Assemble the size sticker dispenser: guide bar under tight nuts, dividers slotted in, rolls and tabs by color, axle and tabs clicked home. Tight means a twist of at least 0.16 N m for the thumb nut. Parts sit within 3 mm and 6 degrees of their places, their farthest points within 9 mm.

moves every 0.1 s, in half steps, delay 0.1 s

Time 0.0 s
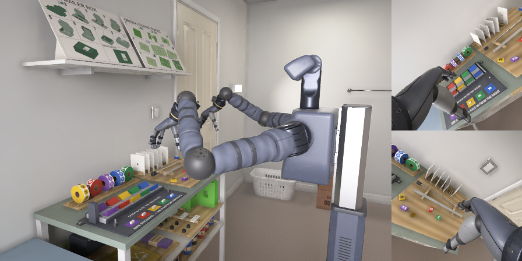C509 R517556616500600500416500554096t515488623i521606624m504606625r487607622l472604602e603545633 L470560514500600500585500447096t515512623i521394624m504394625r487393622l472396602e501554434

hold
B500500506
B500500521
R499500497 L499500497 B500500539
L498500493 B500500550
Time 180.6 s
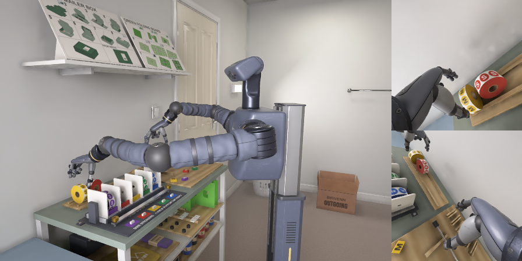C509 R447575599500600500400500500090t515494624i524599626m507599625r490540566l479539559e531536654 L376596517469595496586526456087t515504624i524402625m506402625r490460566l479461560e470554452

hold
hold
L500522500500498500500
L498544499
L498554499
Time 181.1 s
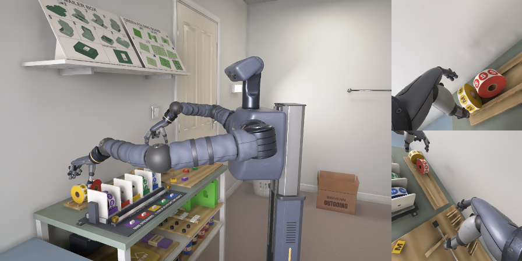C509 R447575599500600500400500500090t515494624i524599626m507599625r490540566l479539559e531536654 L376599517469595496586526457087t515504624i524402625m506402625r490460566l479461560e470555452

L499546497
L501530498
L500514500
hold
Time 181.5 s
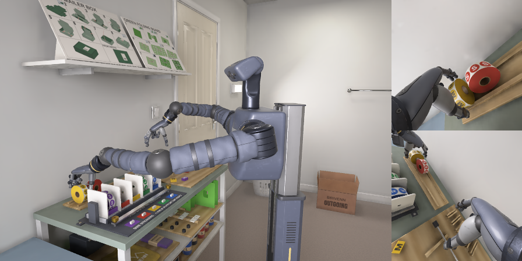C509 R447575599500600500400500500090t515494624i524599626m507599625r490540566l479539559e531536654 L376607517469595496586526457087t515504624i524402625m506402625r490460566l479461560e471560454

hold
hold
Lt500496500i500505500m500505500
hold
Lt500496500i500505500m500505500
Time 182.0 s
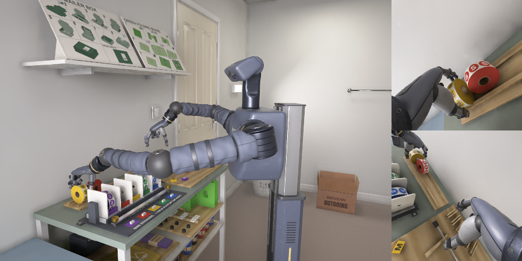C509 R447575599500600500400500500090t515494624i524599626m507599625r490540566l479539559e531536654 L376607517469595496586526457082t515502625i524405625m506405625r490460566l479461560e471560454

Lt500496500i500505500m500505500
Lt500496500i500505500m500505500
Lt500496500i500501500m500505500
Lt500497500i500502500m500501500
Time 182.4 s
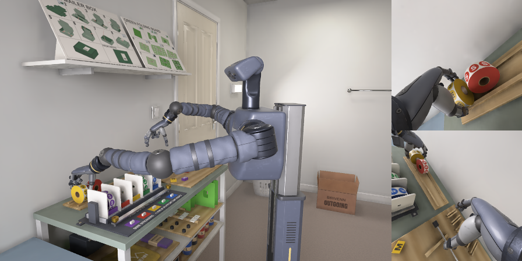C509 R447575599500600500400500500090t515494624i524599626m507599625r490540566l479539559e531536654 L376607517469595496586526457074t515498624i524409625m506410625r490460566l479461560e471560454

L503500499t500491501i500505501m500504500r500500498l500500498
Lt500485501i500509501m500507500r500500497
Lt501484500m500508499l501500497
Li499509500r500500497
Lr500500497l501499498
Lr500500497l500500498
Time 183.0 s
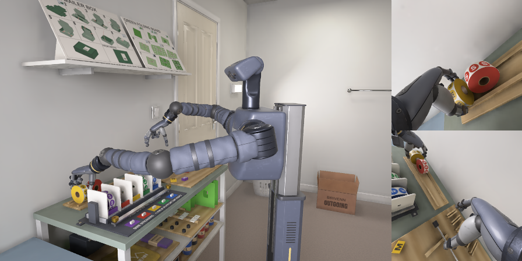C509 R447575599500600500400500500090t515494624i524599626m507599625r490540566l479539559e531536654 L376607517469595496586526457071t515496625i524410626m506410625r490460563l479461556e471560454

Lr500500497l500500498
hold
L500490500r500499497l500499498
L500470500
L506440500e494466487
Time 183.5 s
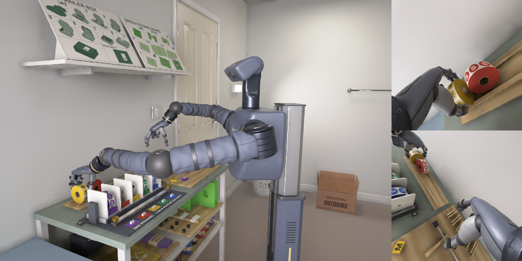C509 R447575599500600500400500500090t515494624i524599626m507599625r490540566l479539559e531536654 L376607517470595496586526457071t515496625i524410625m506410625r490460559l479460554e471560454

L515414501498500499500r500499498l500499498e493452483
L527402501497500497500e498448476
L546404503498500493500e499450472
L563416502497500491500r500498499e503452465
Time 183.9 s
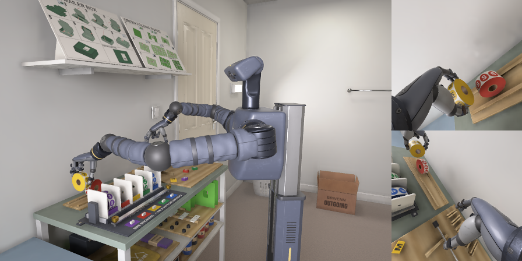C509 R447575599500600500400500499090t515494624i524599626m507599625r490540566l479539559e531536654 L379591517470595495586525456071t515497625i524410625m506411625r490458556l478459551e470552450

L579432503495500490500
L591448505494500487500
L597464505492500485500
L602478505492500485500e506478477
